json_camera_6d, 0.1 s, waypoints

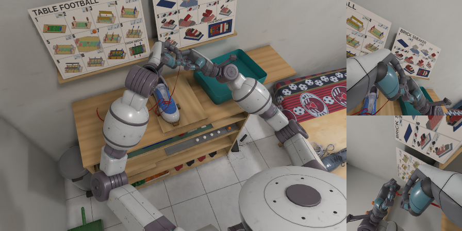R 23 -217 888, -71 32 -63, -62 -70 35, 0, tips 24 49 134, 28 64 136, 9 56 78. L 26 -237 858, 74 -11 66, 44 82 -36, 0, tips 24 -49 133, 28 -65 135, 9 -55 79. Base. Camera 1826, 0 -54 -84
{"right": {"position": [0.023, -0.217, 0.888], "rotation": [0.329, -0.638, -0.696, -0.620, -0.702, 0.351], "gripper": 0.000, "thumb": [0.024, 0.049, 0.134], "index": [0.028, 0.064, 0.136], "middle": [0.009, 0.056, 0.078]}, "left": {"position": [0.026, -0.237, 0.858], "rotation": [0.505, -0.557, -0.659, 0.438, 0.824, -0.360], "gripper": 0.000, "thumb": [0.024, -0.049, 0.133], "index": [0.028, -0.065, 0.135], "middle": [0.009, -0.055, 0.079]}, "base": [0.000, 0.000, 0.000]}

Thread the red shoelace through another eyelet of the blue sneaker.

{"right": {"position": [0.031, -0.220, 0.890], "rotation": [0.027, -0.506, -0.862, -0.638, -0.673, 0.375], "gripper": 0.000, "thumb": [0.025, 0.059, 0.128], "index": [0.029, 0.055, 0.130], "middle": [0.009, 0.055, 0.079]}, "left": {"position": [0.028, -0.234, 0.860], "rotation": [0.644, -0.567, -0.514, 0.505, 0.820, -0.270], "gripper": 0.000, "thumb": [0.025, -0.057, 0.129], "index": [0.029, -0.057, 0.131], "middle": [0.009, -0.055, 0.079]}, "base": [0.000, 0.000, 0.000]}
